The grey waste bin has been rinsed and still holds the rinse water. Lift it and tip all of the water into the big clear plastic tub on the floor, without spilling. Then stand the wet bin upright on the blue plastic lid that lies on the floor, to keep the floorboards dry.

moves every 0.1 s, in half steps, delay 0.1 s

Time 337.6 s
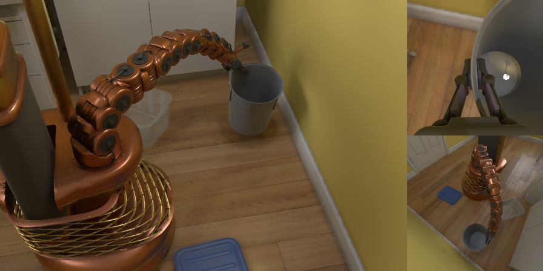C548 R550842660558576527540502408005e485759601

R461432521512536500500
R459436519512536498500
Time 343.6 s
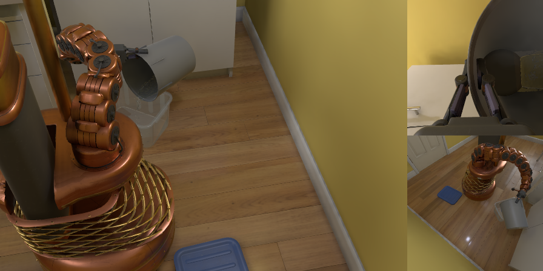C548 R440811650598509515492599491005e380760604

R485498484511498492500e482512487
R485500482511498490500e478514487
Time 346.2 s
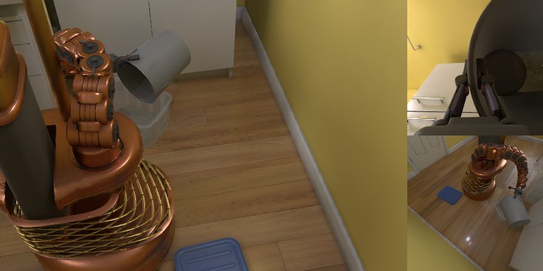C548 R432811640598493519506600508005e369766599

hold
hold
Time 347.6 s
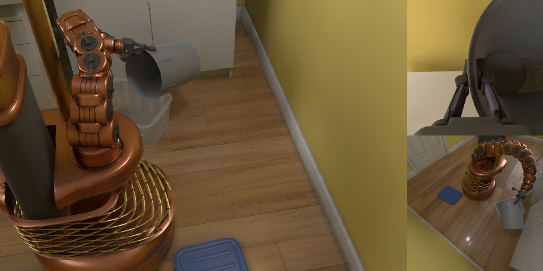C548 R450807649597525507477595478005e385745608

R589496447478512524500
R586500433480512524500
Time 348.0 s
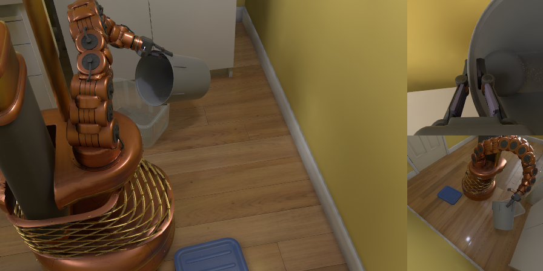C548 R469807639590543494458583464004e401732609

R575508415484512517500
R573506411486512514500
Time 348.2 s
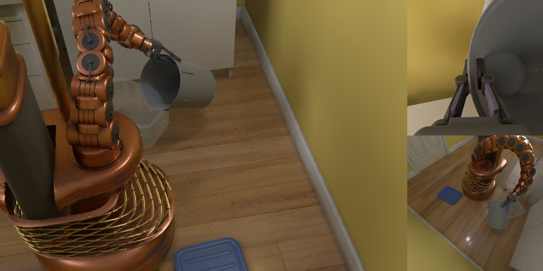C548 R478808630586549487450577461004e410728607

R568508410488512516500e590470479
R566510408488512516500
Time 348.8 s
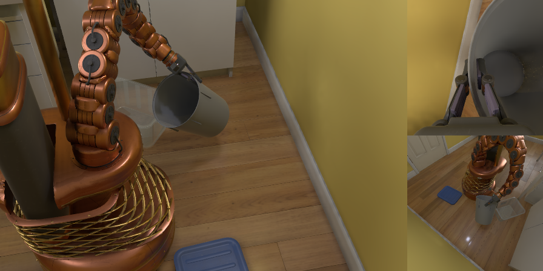C548 R499812601574562473433562458004e435719599

R553514402490508514500
R553512402492508513500
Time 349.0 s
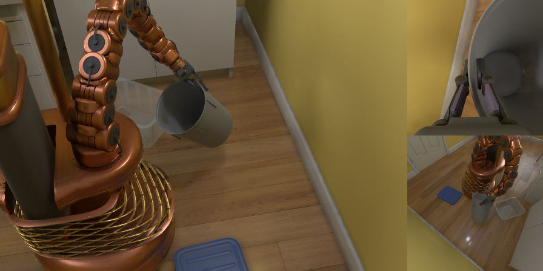C548 R505814590570564468429556458004e444718594

R550514397492508513500
R546516397490508514500
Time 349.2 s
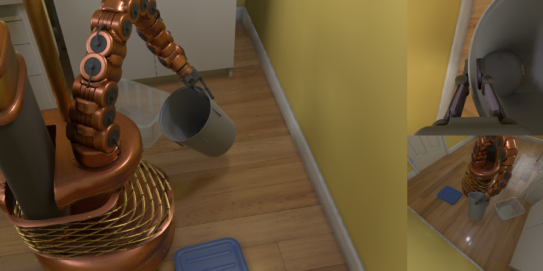C548 R511815580565567465425551458004e452717589

R544516400490506514500
R544518396492506513500
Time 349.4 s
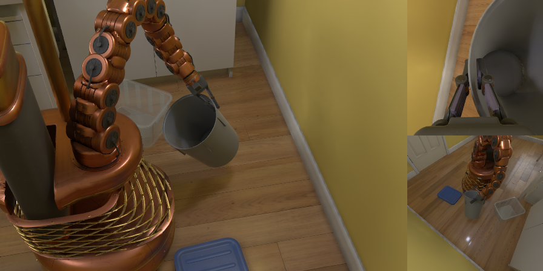C548 R516817569561569461421546459004e460716584

R541518394492506513500e581506440
R538518395492506513500e583506436
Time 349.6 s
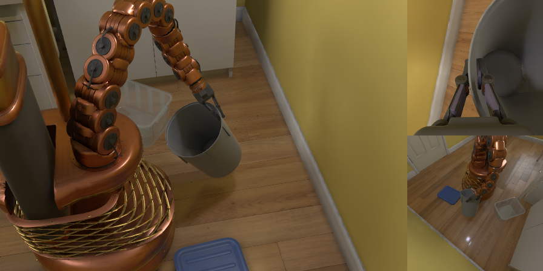C548 R520819558557571458419541459004e467717579

R536518395492504513500e576510435
R536518395492504513500e569510436
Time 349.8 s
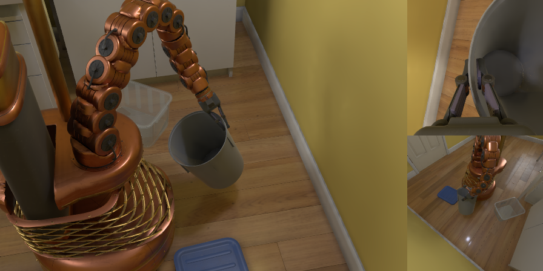C548 R524821547552573455416536460004e476718572

R533520393492504513500e570514432
R529520392494504515500e568514430
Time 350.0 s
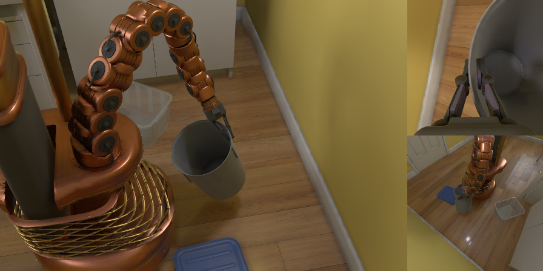C548 R528823536548574453414531460004e483719565

R525522391494504515500e565518427
R525522391492502513500e563520425
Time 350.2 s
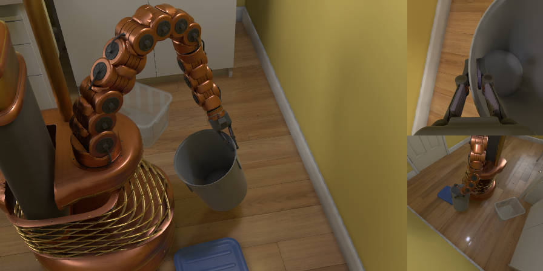C548 R532826524544575451412526461005e490720558

R523524391492502513500e561526425
R521524393492502515500e560520419
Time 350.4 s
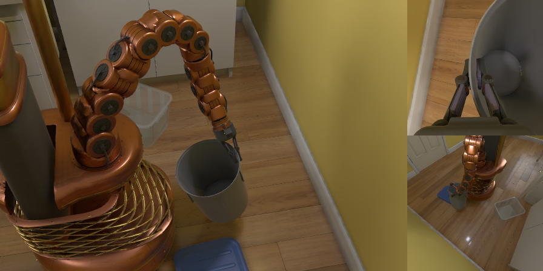C548 R534829512540576449410520461005e496722550

R519524394494502515500
R517524392494502513500
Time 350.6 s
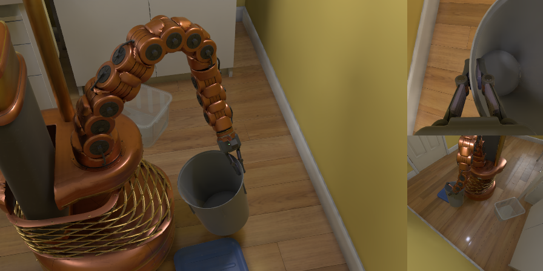C548 R537832501535577446409515461005e502725542

R515528392494502513500
R513530393494500513500
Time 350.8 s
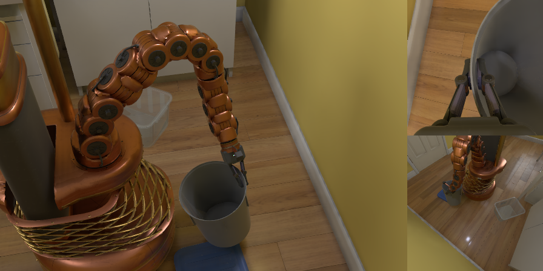C548 R538835489531577445408510462005e508727533

R511532391494498513500
R507532393494498513500
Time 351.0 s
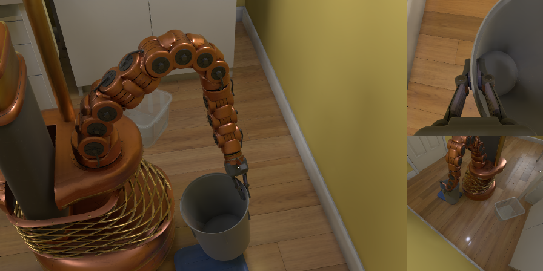C548 R540838478528578444408505462005e512731524

R504536400494500513500
R503538406494500511500
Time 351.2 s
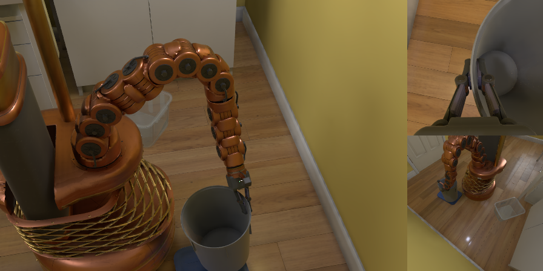C548 R540842466525578442408500461005e516735515

R497540421494498511500
R496536438495498509500
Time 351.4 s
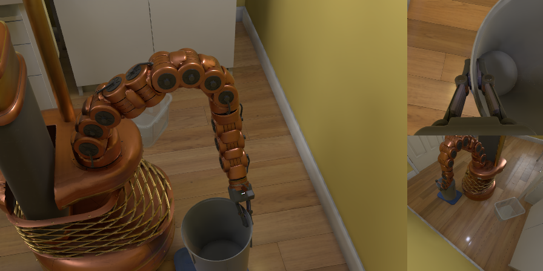C548 R541847456522578441408496461005e519739506

R498534460
R500530478499500504500
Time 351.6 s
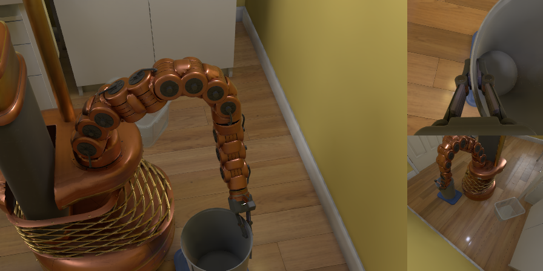C548 R540851449520577440408493460005e521744500

R501516492
Re506504487
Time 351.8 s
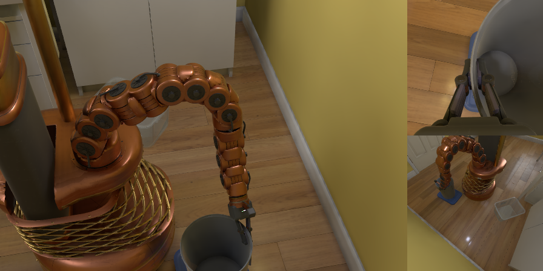C548 R540855446519577440408492460005e522748497

hold
R500498502498500502500
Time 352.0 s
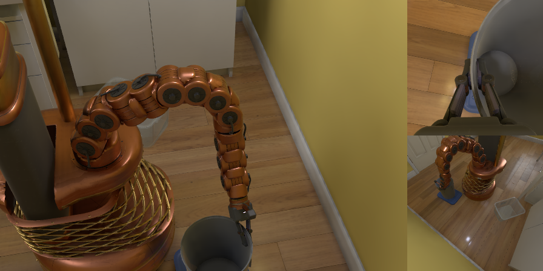C548 R540855446519577440409492460005e522748496

R500498500497500505500
hold
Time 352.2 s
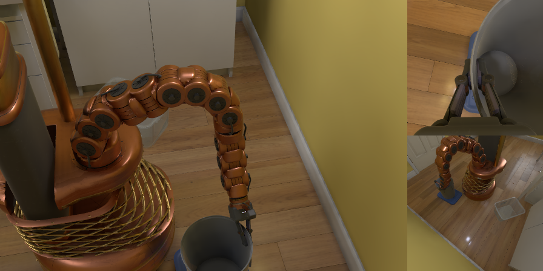C548 R540855446519577440409492460005e522748496

hold
R498498502498500502500
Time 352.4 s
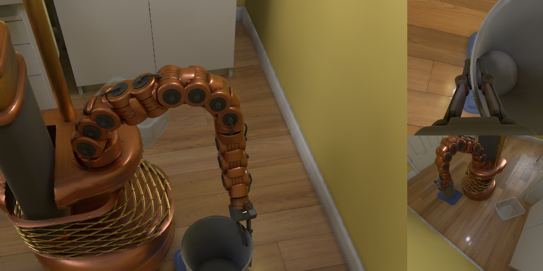C548 R540855446518577439409490461005e523748496

hold
hold
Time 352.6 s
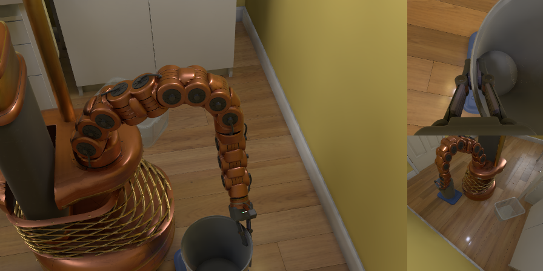C548 R540855446518577439409490461005e523748496

hold
hold
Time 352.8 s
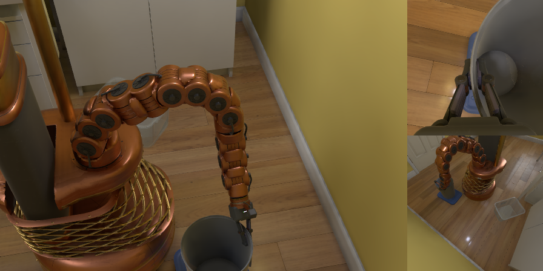C548 R540855446518577439409490461005e523748496

R500498500499500504500
hold
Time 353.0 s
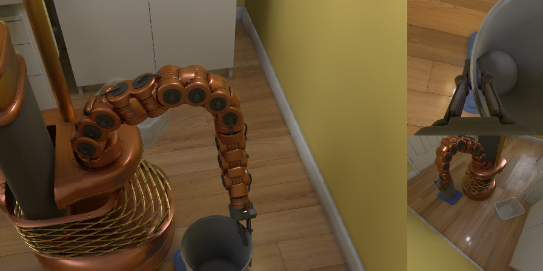C548 R540855446518577439409490461005e523748496

R498500500
hold
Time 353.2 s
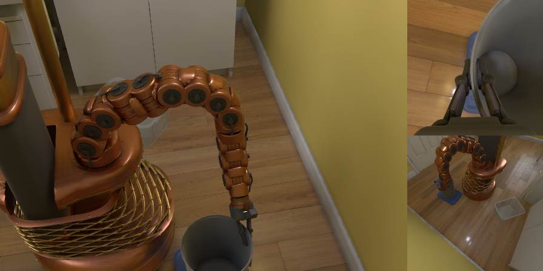C548 R540855446517577438409489461005e523748496

hold
hold
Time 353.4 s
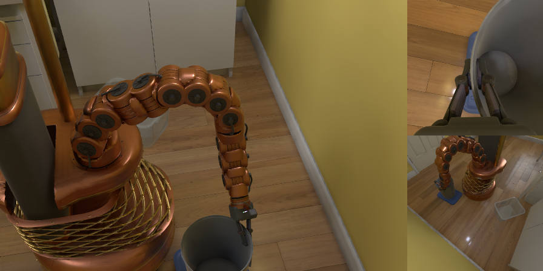C548 R540855446517577438409489461005e523748496

hold
hold
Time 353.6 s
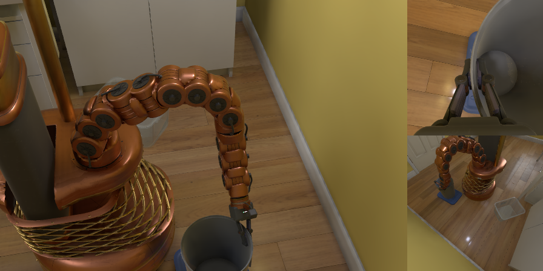C548 R540855446517577438409489461005e523748496

hold
R500502500
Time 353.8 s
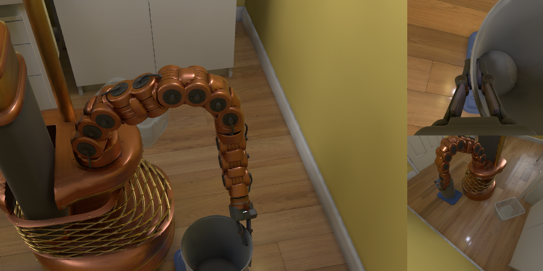C548 R540855446517577438409489461005e523748496

R500506500
R498510500
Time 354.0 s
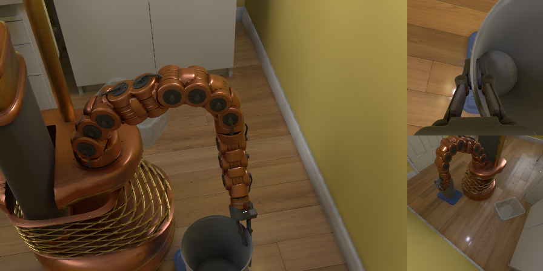C548 R540856446517577438409489461005e523748496

R498510500
R498510500
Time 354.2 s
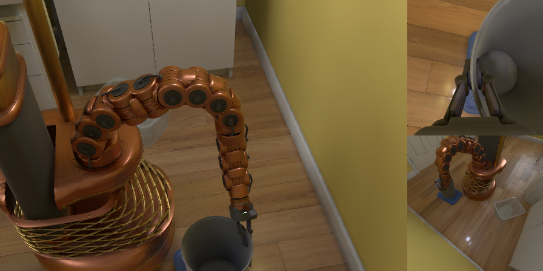C548 R540857446518577438409489461005e523749496

R498510500
R498512500
